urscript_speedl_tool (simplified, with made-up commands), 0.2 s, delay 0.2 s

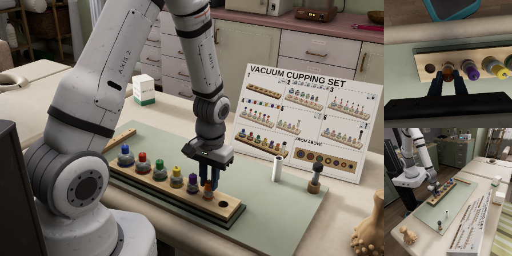R 49 603 793, 0 100 0, -84 0 55, 21. Base. Camera 698, 0 48 88, 100 -1 0

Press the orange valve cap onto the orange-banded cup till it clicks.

speedl(in_tool([-0.001, 0.000, 0.002, 0.00, 0.00, 0.00]), a=5)
rq_move(254)
set_base([0.000, 0.000, 0.00])
